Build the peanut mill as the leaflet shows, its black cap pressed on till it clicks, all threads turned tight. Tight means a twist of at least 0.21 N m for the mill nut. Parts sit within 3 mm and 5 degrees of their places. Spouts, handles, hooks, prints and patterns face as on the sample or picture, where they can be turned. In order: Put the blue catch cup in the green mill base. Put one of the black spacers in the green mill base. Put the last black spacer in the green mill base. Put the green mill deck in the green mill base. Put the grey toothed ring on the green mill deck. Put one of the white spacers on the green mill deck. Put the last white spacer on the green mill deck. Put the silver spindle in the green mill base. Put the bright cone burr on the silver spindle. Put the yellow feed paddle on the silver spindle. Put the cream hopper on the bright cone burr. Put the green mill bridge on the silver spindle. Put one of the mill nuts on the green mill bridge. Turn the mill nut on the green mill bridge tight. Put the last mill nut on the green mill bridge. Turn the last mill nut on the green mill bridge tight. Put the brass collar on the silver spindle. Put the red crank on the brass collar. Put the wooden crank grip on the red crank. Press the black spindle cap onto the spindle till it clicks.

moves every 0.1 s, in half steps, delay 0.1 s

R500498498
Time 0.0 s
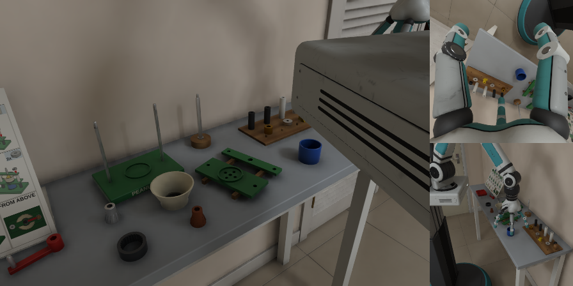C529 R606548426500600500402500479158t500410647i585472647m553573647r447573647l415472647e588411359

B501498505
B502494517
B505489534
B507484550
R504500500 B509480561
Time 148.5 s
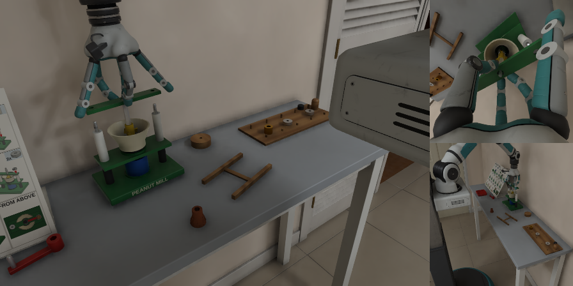C529 R447556404503600499438503578025t500477646i600467640m512515646r489515646l402468641e521439364

R502510500t500522487r499484493
R502508500
R502508500
R502508500
R502508500
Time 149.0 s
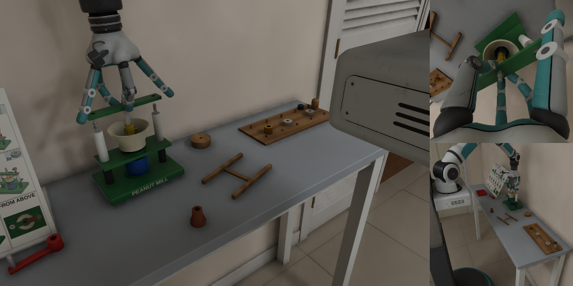C529 R447559404503600499438503578025t500477646i600467640m512515646r489515646l402468641e520441364

R504504500
R504500498
hold
Rm502485494r498484493
hold
R502500500
R502502502500502500500
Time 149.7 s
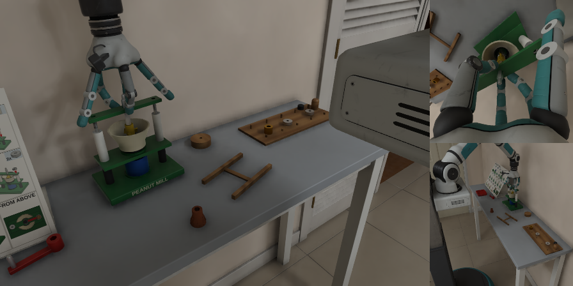C529 R447560404503600499438503578025t500477646i600467640m512515646r489515646l402468641e520441365

R502504500
R504506500
R504508500
R504510500
R502508500r497484494
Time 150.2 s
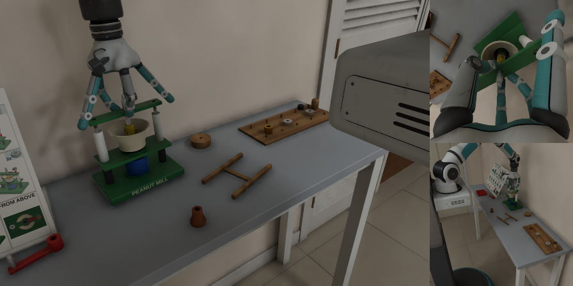C529 R447563405503600499438503579025t500477646i600467640m512515646r489515646l402468641e519443365

R502508500
R504508500
R504510498
R504510498
R502508500
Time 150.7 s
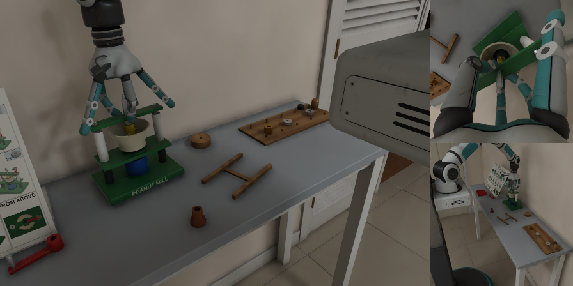C529 R447566404503600499438503579025t500477646i600467640m512515646r488515647l402468641e518444365

R502506500
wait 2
R504498500
hold
Rt500514493m502491497r501493497l499500499
Rt500502499m500498500r500498500l499500500
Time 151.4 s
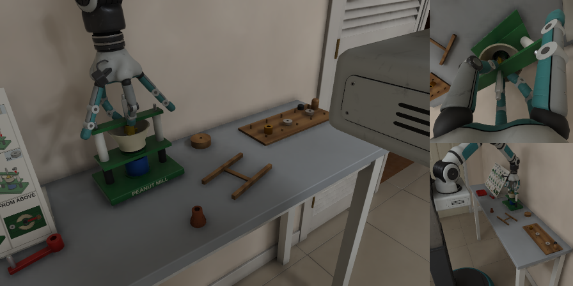C529 R447567405503600499438503579025t500477647i600467640m512515646r488515647l403468642e518445366

R504496500t500499500m500501500r499500500
Rm501500500r498500500
Rt500500499m501501500r498500500
Rm502501500r498501500l501500501
Rt500497499m503503499r497503499
Rt500493500i506498496m505506500r493508499l494498495
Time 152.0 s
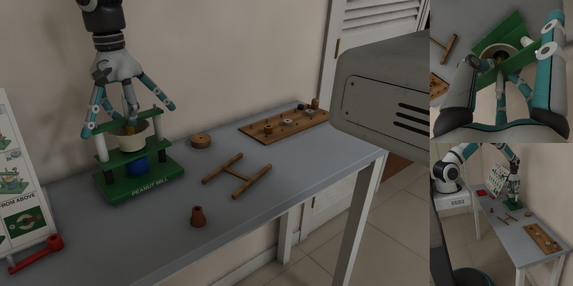C529 R447567405503600499438503579030t500474647i600467640m513518646r487517647l402468641e518445366

R502490500i509497493m504506500r495507500l489497492
R502472500t500497500l489497492
R502448498t500501500i507498494l491497492
R504422498r500501500l494498495
R504412500i504499496
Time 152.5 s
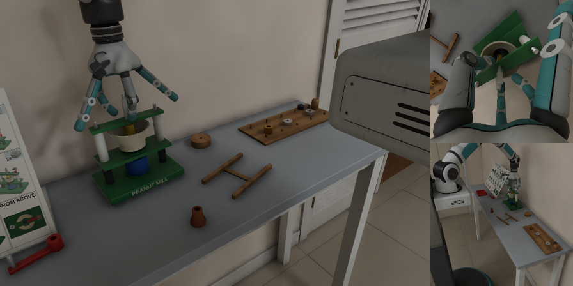C529 R447560404503600499438503579045t500469646i608465633m517524646r482524647l392465633e521439364

R504426500
R502454500m500501500l496499496
R502478500i502499498l497499497
hold
Rl497499497
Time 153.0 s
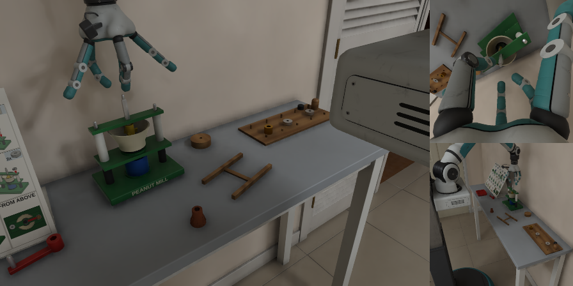C529 R447547405503600499438503579045t500470647i608465633m518524646r482525647l389464631e524435362

Ri504499496
Rt500498501i503499497m501501501r499501501l498499498
Rt500487504i498501501m508511504r492511504l504501503
Rt500467505i489504507m520528505r480528505l514504510
Rt500455502i482506511m528538502r471540501l522507514
Rt500455496i485505508m527537496r473537496l518506510
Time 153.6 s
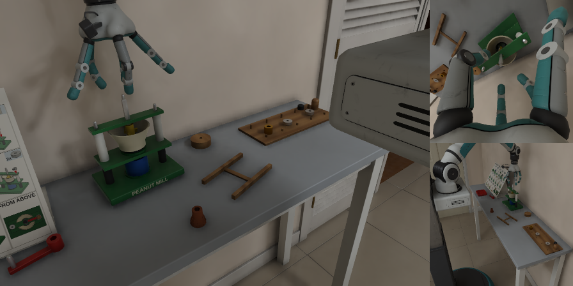C529 R447547404503600499438503579105t500439652i595469643m535549652r464549652l403468642e524435362

Rt500472495i491503503l510503504
Rt500486496i496501500m509512496r492511496l505502501
hold
Rt500498499
hold
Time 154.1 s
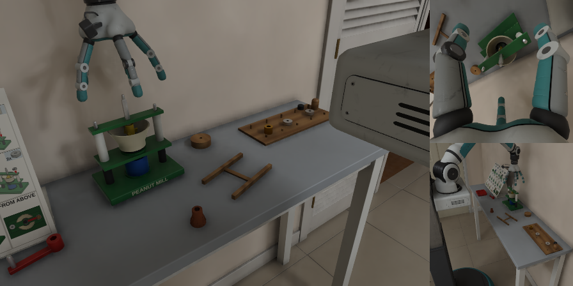C529 R447547404503600499438503579158t500410647i585472647m553573647r447572647l415472647e524435362

R508492501t500506500i497501500m498498500r501498500l502501500
R521476508t500510500i494502500m496495500r504495500l506502500
R540468523500494500500t500512500i491503500m495493500r505493500l508503500
R568480538500480500500t500509500i491503500m494492500r506492500l510503500
R588500549500466500500t500507500i490503500m494492499r506492499l510503499
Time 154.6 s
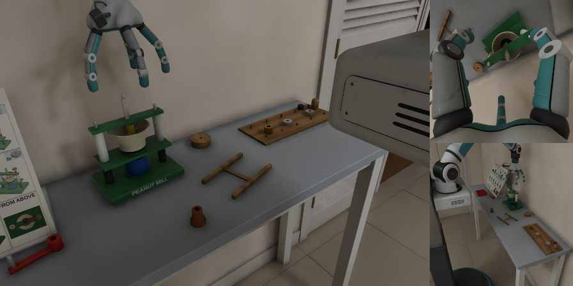C529 R454543409503600499434503575143t500423647i576475647m547565647r453565647l424476647e529430363

R595514554500462500500t500505500i490503500m494492499r506492499l509503499
R595522554500462502500t500504500i490504500m494492500r506492500l509503500
R593528552500462500500t500505500i489504500m494492500r506492500l509503500
R593530552500462500500t500506500i489504500m494491500r507491500l511503500
R593532552500462500500t500507500i489503500m493491500r507491500l511503500
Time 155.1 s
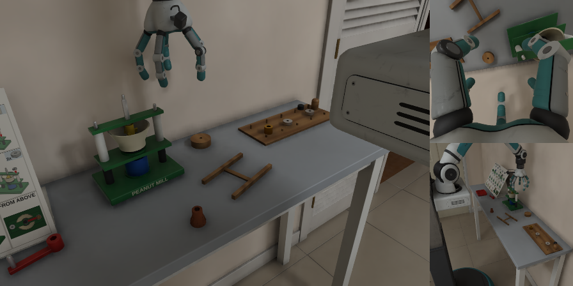C529 R479549423502600499412502547116t500431647i560480647m538552647r462552647l439480647e539425370

R593534552500462500500t500508500i489503500m493490500r507491500l511503500
R591536550500462500500t500508500i489504500m493490500r507491500l511504500
R591538550500462500500t500508500i489504500m493490500r507490500l511504500
R591540550500462500500t500508500i489504500m493491500r507490500l511504500
R589540551500462502500t500509500i489504500m493491500r507490500l511504500
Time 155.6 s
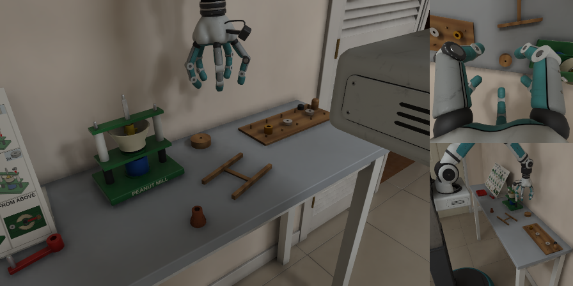C529 R503559437502600499401502513085t500443647i544486647m528538647r472538647l455485647e547427379

R589542551502462502500t500510500i489504500m493490500r507490500l511504500
R588542549502462500500t500510500i489504500m493490500r507490500l511503500
R588546547500460500500t500511500i493502500m494491500r506491500l511503500
R586548549500460500500t500511500i494501500m497496500r503495500l506502500
R584550549500462500500t500511500i496501500m498497500r502497500l505502500
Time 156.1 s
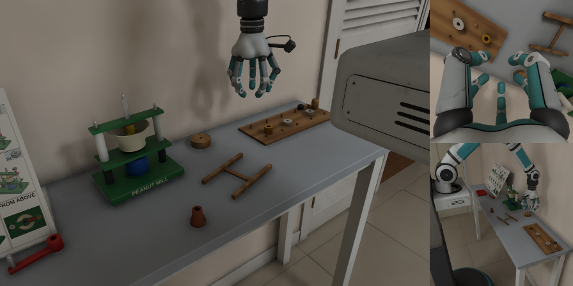C529 R526572450501600499403501478053t500460647i531490647m518526647r482525647l470490647e555433390

R582550549502462500500t500508500m499498500
R582554547502462502500t500506500
R580558545500464502500t500503499i497501499m498497499r502497499l503501499
R576566542500468500500t500503500i499500500m499500500r501500500l500500499
R563566535502476500500t500502500
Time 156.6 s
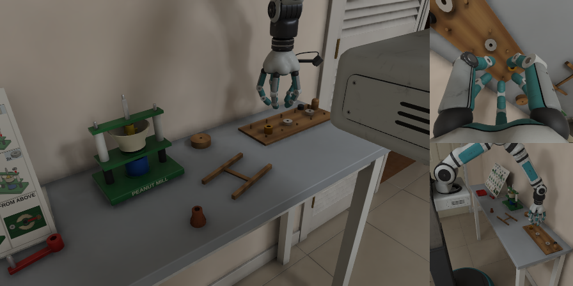C529 R547588463500600499415499447043t500469647i527491647m517523646r483523647l473492646e564445403

R542560520502488500500l499499500
R521544508m501500500r499500500
R506522501
hold
hold
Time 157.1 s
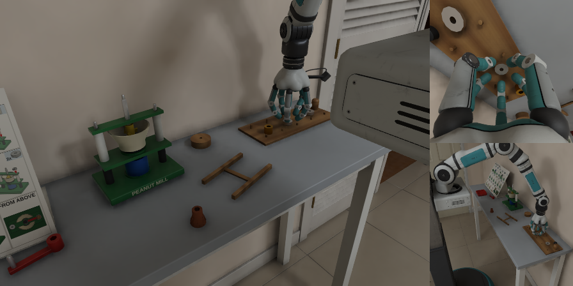C529 R553598466500600500418500443043t500470647i528491647m517523647r483523647l473491646e567453408

R502498498
hold
hold
R500498498
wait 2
R498512498t500502500i498501500m499499500r501499500
R498524498t500505500i495502500m497496500r503496500l504502500
R498524498t500508500i492503500m495494500r505494500l507503500
